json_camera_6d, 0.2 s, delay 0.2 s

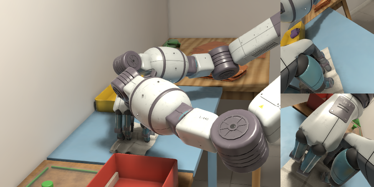R -43 140 1508, 6 95 32, -26 33 -91, 25, tips 21 32 153, 30 77 154, 6 78 154. L 29 142 1486, 7 94 33, -27 33 -90, 20, tips 22 -36 153, 29 -74 155, 6 -77 155. Base. Camera 645, -6 -94 -33
{"right": {"position": [-0.043, 0.140, 1.508], "rotation": [0.965, 0.027, -0.262, -0.256, 0.326, -0.910], "gripper": 0.025, "thumb": [0.021, 0.032, 0.153], "index": [0.030, 0.077, 0.154], "middle": [0.006, 0.078, 0.154]}, "left": {"position": [0.029, 0.142, 1.486], "rotation": [0.961, 0.027, -0.275, -0.268, 0.334, -0.904], "gripper": 0.020, "thumb": [0.022, -0.036, 0.153], "index": [0.029, -0.074, 0.155], "middle": [0.006, -0.077, 0.155]}, "base": [0.000, 0.000, 0.000]}

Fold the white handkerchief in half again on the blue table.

{"right": {"position": [-0.045, 0.147, 1.505], "rotation": [0.964, 0.025, -0.263, -0.257, 0.322, -0.911], "gripper": 0.010, "thumb": [0.021, 0.040, 0.153], "index": [0.030, 0.069, 0.155], "middle": [0.006, 0.070, 0.154]}, "left": {"position": [0.028, 0.150, 1.482], "rotation": [0.961, 0.024, -0.276, -0.268, 0.335, -0.903], "gripper": 0.005, "thumb": [0.022, -0.042, 0.154], "index": [0.029, -0.064, 0.155], "middle": [0.006, -0.069, 0.155]}, "base": [0.000, 0.000, 0.000]}
